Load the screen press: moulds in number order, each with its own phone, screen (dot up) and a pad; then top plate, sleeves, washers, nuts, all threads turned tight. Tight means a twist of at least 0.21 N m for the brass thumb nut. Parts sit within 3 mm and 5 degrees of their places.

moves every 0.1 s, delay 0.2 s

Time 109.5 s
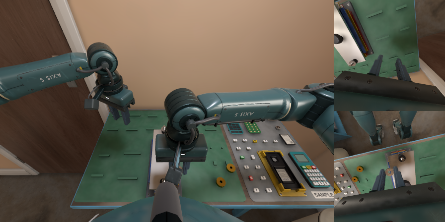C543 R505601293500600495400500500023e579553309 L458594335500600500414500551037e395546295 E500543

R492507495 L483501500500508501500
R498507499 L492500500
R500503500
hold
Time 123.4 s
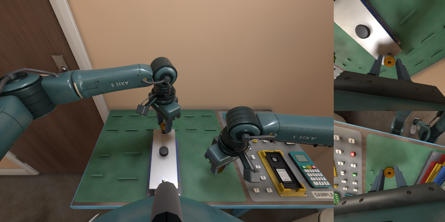C543 R539617303500600500411500455027e614557286 L497603335500600500440500580037e427549310 E500543

R460481487499482500500
R460481487500482500500
R461481487500481500500
R461481487500481500500
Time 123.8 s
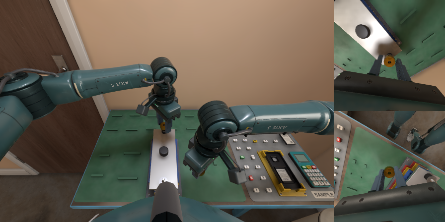C543 R522609297500600500426500432027e599555299 L497603335500600500440500580037e427549310 E500543

R461481487500482500500
R464483488500484500500
R470487490500486500500
R481496494500490500500
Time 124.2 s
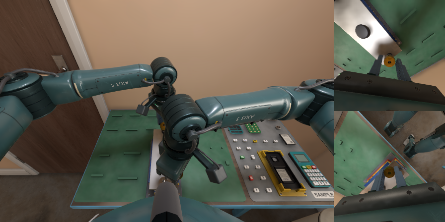C543 R505600291501600500448500415027e579552309 L497603335500600500440500580037e427549310 E500543

R490503497500495501500
R496504499
R499502500
hold
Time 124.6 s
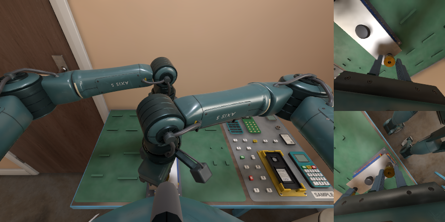C543 R497599289500600500459500409027e569550311 L497603335500600500440500580037e427549310 E500543

hold
R500501501
R500502501
R500506500
R500509500
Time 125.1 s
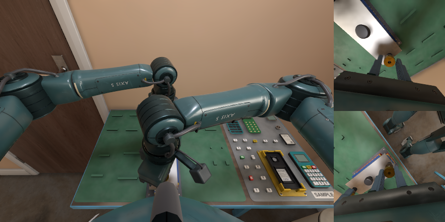C543 R497600289500600500459500409027e569551311 L497603335500600500440500580037e427549310 E500543

R500509500
R500507500
R500505500
hold
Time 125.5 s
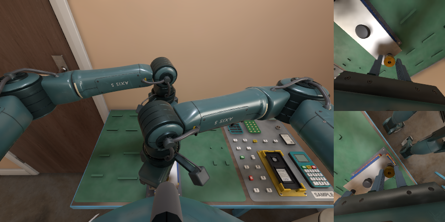C543 R497603289500600500459500409027e569553311 L497603335500600500440500580037e427549310 E500543

R499501501
hold
hold
R499501501501514500500 L500500500500477500500
R499501501501529500500 L500500500500453500500
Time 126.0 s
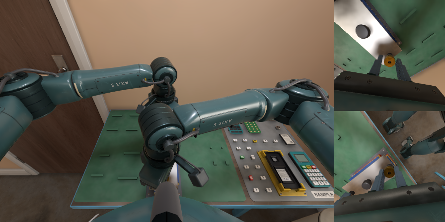C543 R497604289500600500459500409027e569553311 L497603335500600500440500580037e426549310 E500543

R499501501501542500500 L500500500500444499500
R499501501501551500500 L499500500500445499500
R499501501501556500500 L499500500500444500500
R499501501501557500500 L500500501500444500500
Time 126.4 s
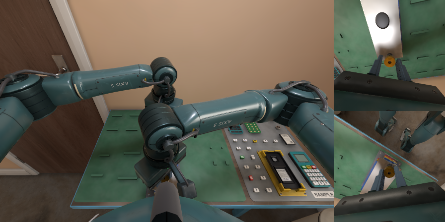C543 R497604289500600500422500437027e569554311 L497603335500600500404500528037e426550310 E500543

R499501501502557500500 L500500501500444500500
R499501501502556500500 L499500500500445499500
R499501501501556500500e498500500 L500500500500445499500
R499501501501557500500e499494501 L500500500500444499500
